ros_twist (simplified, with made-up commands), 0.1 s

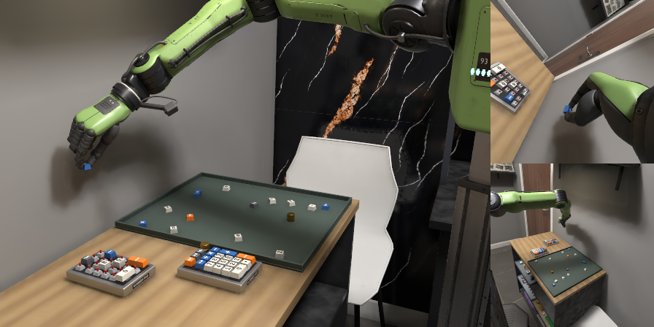R 501 -605 200, 30 -33 -90, 90 40 15, 4, tips 15 33 125, 16 59 126, 6 44 69, -10 41 61. Base. Camera 830 326 500, -59 -75 -31, -79 62 1

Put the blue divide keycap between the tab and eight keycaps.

twist: {linear: {x: 0.009, y: 0.015, z: 0.018}, angular: {x: 0.00, y: 0.00, z: 0.00}}
gripper: {position: 0.000}
thumb: {thumb_x: 0.000, thumb_y: 0.000, thumb_z: 0.000}
index: {index_x: 0.000, index_y: 0.000, index_z: 0.000}
middle: {middle_x: 0.000, middle_y: 0.000, middle_z: 0.000}
ring: {ring_x: 0.000, ring_y: 0.000, ring_z: 0.000}
cmd_vel: {linear: {x: 0.000, y: 0.000}, angular: {z: 0.00}}
